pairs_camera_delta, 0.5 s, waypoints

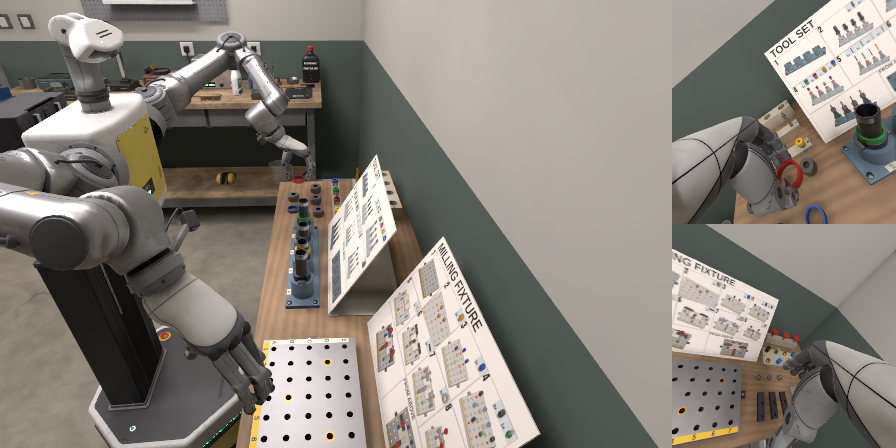R -145 191 511, -1 84 55, 86 28 -42, 104, tips 9 -10 133, 25 112 135, 7 113 135, -11 113 131. L -129 -161 1308, 0 84 55, -100 5 -8, 35, tips 14 -25 134, 25 -77 135, 7 -76 136, -11 -71 131. Base. Camera 735, 0 -84 -55

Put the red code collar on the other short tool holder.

R: position x=+0 y=+1 z=+0 rotation rx=+0.1 ry=+0.0 rz=+0.0 | L: position x=+28 y=+64 z=-154 rotation rx=+0.0 ry=-0.1 rz=+0.0 grip=-15 thumb thumb_x=+0 thumb_y=-10 thumb_z=-2 index index_x=+0 index_y=+6 index_z=-1 middle middle_x=+0 middle_y=+4 middle_z=-1 ring ring_x=+0 ring_y=+0 ring_z=+0 | base forward=+0 left=+0 turn_left=+0.0
